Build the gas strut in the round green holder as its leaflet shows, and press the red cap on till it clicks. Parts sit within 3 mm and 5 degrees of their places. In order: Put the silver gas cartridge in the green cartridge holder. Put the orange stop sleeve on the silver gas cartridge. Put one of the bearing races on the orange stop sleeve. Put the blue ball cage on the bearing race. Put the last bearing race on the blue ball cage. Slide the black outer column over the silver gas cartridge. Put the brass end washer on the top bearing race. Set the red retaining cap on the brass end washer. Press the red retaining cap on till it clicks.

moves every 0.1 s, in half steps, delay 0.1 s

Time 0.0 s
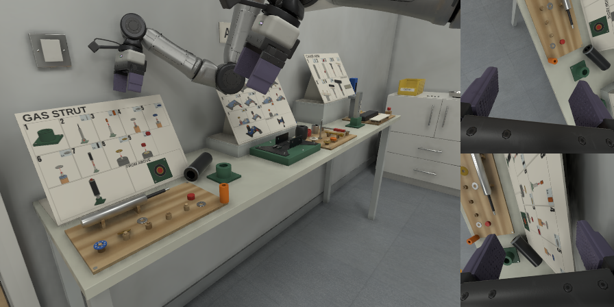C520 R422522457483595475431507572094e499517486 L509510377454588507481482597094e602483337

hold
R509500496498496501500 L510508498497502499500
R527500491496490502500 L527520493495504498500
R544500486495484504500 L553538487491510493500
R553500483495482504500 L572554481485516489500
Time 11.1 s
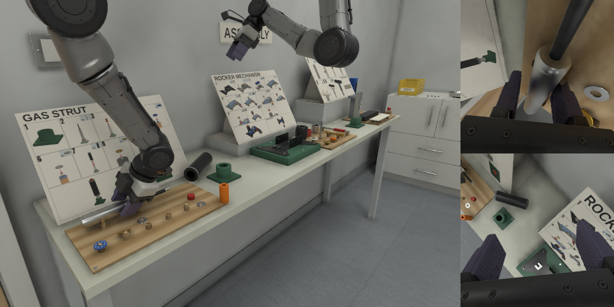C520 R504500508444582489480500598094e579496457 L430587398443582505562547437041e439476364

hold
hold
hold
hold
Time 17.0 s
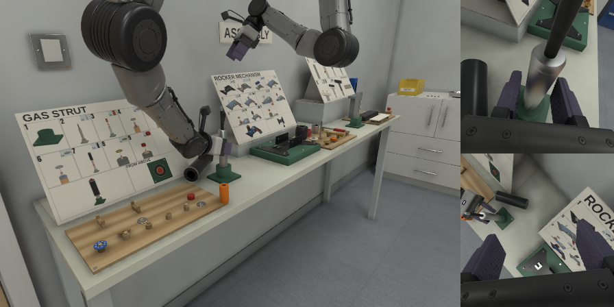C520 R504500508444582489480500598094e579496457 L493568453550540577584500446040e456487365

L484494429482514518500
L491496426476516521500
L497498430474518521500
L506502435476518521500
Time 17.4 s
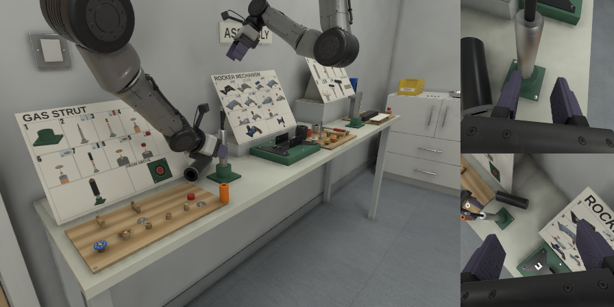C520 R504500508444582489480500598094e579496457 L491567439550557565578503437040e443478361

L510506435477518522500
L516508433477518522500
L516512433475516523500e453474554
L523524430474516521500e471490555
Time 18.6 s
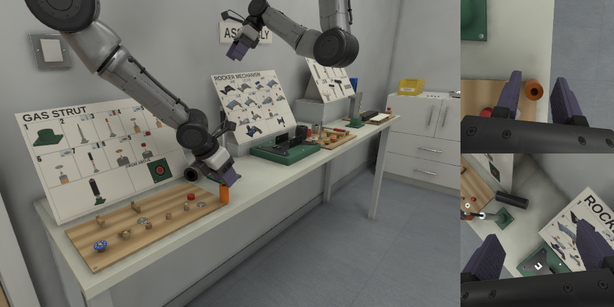C520 R504500508444582489480500598094e579496457 L497577414541586532561500421040e432474377

hold
L501514502
L501528502
L501540502
L501542502
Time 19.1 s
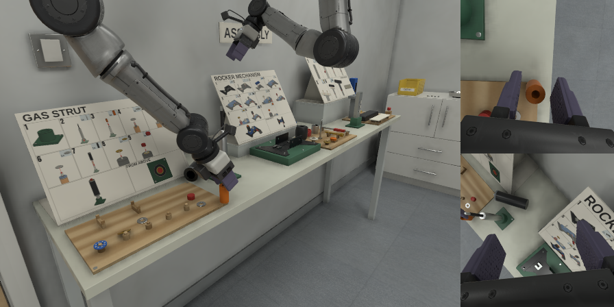C520 R504500508444582489480500598094e579496457 L497583414541586532561500421040e435477377

L498536501
L500524500
L500512500
hold
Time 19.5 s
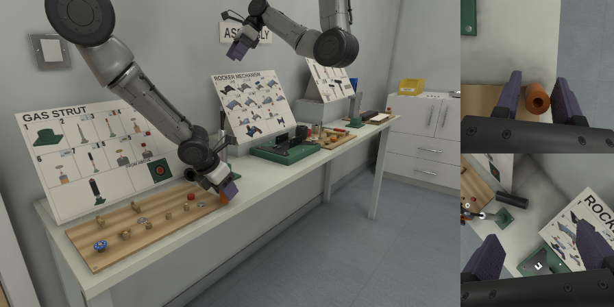C520 R504500508444582489480500598094e579496457 L497587414541586532561500421040e439480377

hold
L500500500500500500477
hold
hold
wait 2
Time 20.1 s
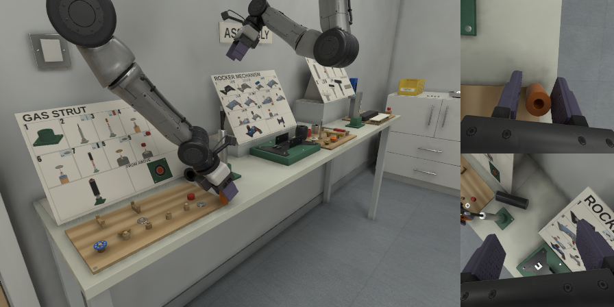C520 R504500508444582489480500598094e579496457 L497588414541586532561500421030e439480377

hold
L500496500
L499482503500498500500
L499462507500494500500
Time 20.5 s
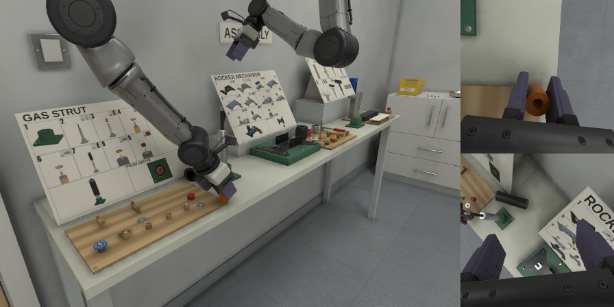C520 R504500508444582489480500598094e579496457 L497587414541586532561500421025e438479377

L497434519500486500500
L495416530500478500500
L492406540500472500500
L493406546500468500500
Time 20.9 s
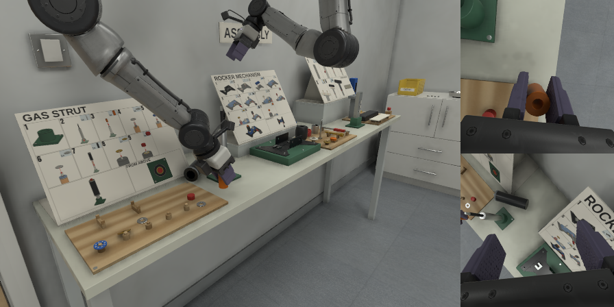C520 R504500508444582489480500598094e579496457 L496570420535586537572500431025e430472376

L492408549500464500500e479472476
L493412551500464500500
L493414551502464499500
L491416553502462499500
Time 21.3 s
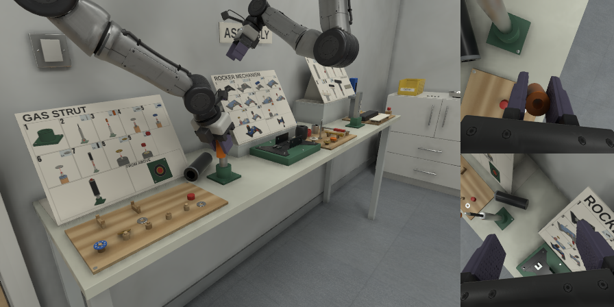C520 R504500508444582489480500598094e579496457 L495554428526586543585500448025e426467372

L492416555500462500500
L494414561500464500500
L495418567502468499500
L494426565502474499500
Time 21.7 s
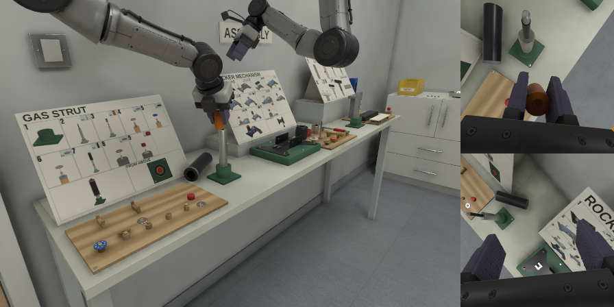C520 R504500508444582489480500598094e579496457 L493537440514586549596500472025e425466374

L499450556500482500500
L501472545500488500500
L502490525
hold
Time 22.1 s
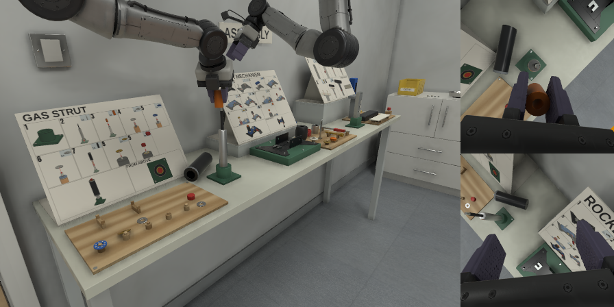C520 R504500508444582489480500598094e579496457 L493527451509586551599500484025e426468380

hold
L500500500
hold
hold
hold
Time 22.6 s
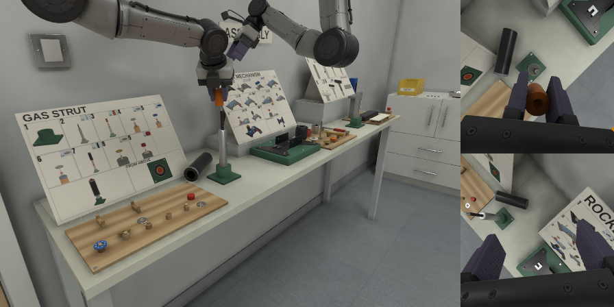C520 R504500508444582489480500598094e579496457 L493527451509586551599500484025e426468380

L503500518501502502500
L508500536
L508500540501504502500
L507500527
L503504514
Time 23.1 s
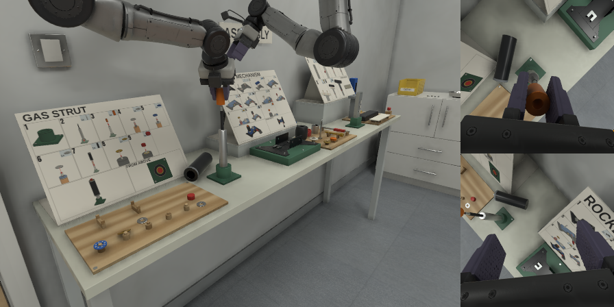C520 R504500508444582489480500598094e579496457 L494527457509586551598501481025e426469387

L502510506
L500516500
L499520498
L499518498
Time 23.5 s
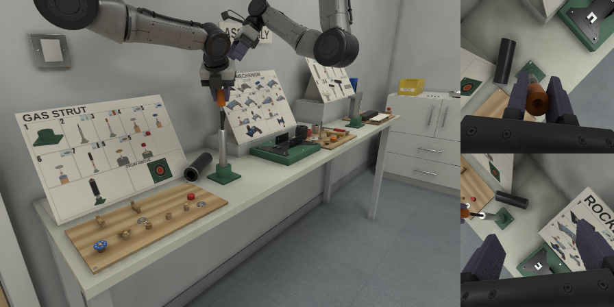C520 R504500508444582489480500598094e579496457 L495530458509586551598501481025e427470387

L500512500
L500506500
hold
hold
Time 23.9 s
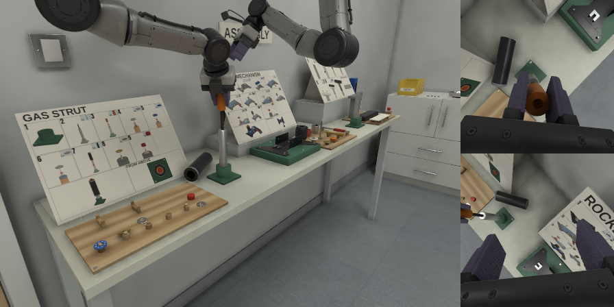C520 R504500508444582489480500598094e579496457 L495532458509586551598501481025e428470387

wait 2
L500504500
L500508500
L500508500
hold
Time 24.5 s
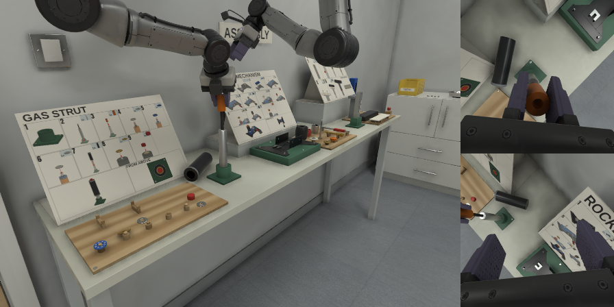C520 R504500508444582489480500598094e579496457 L495533458509586551598501481025e428471387

hold
hold
L500518500
L500538500
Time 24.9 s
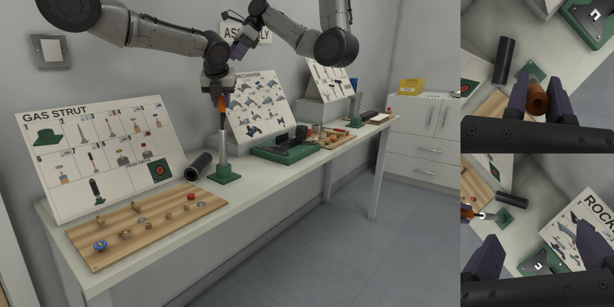C520 R504500508444582489480500598094e579496457 L494534458509586551598501481025e428471387

L502556499
L500560500
L500550500499500498500
L500532500
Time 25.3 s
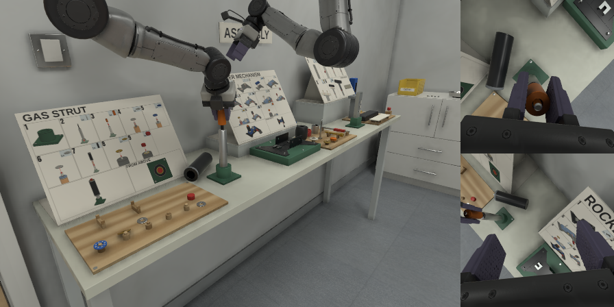C520 R504500508444582489480500598094e579496457 L495546458509586551598501481025e432474387

L500516500
hold
hold
L500502500500500500514
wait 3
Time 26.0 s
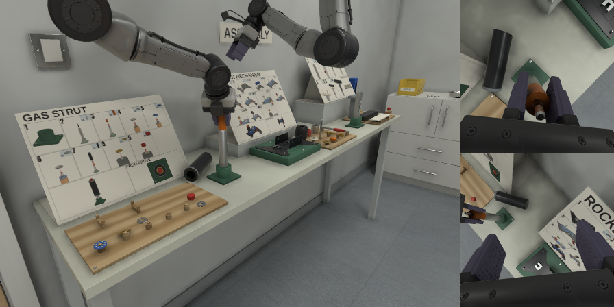C520 R504500508444582489480500598094e579496457 L495548458509586551598500481028e432475387

hold
L500500500
L498500496
L493500477500496500500
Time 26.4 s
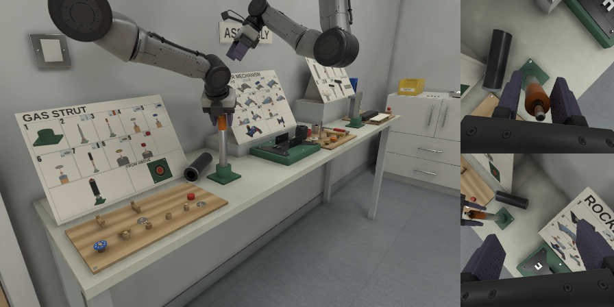C520 R504500508444582489480500598094e579496457 L495548458509586551598500481039e432475387

L487504453498492501500
L477512423498484501500
L469522403497476499500
L461530393497470499500
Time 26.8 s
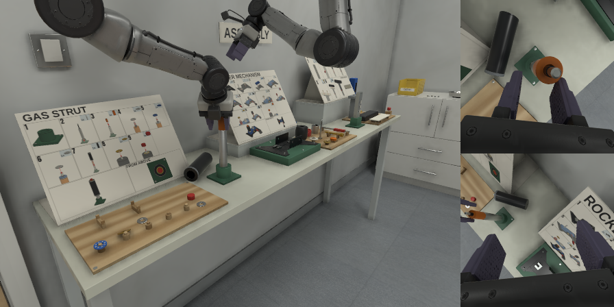C520 R504500508444582489480500598094e579496457 L489551441503587550600500495039e433474373

L455536395497466499500
L448538400498464501500
L442542400498462501500
L436544405497460499500
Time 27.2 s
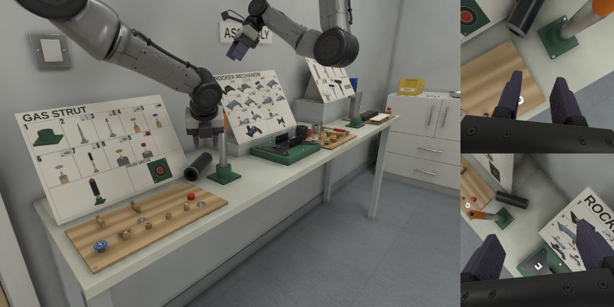C520 R504500508444582489480500598094e579496457 L480558423492587548598500517039e437470353

L430544414497460499500
L423546421497460499500
L418548425497462499500
L410550433497464499500
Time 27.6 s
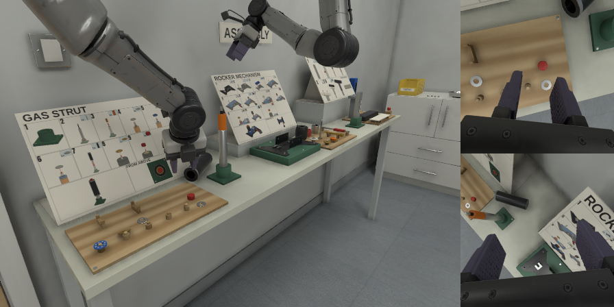C520 R504500508444582489480500598094e579496457 L462569404479588542588499547039e440466343

L408552443498466501500
L409556451498470501500
L418560458497474499500
L440556470497482499500
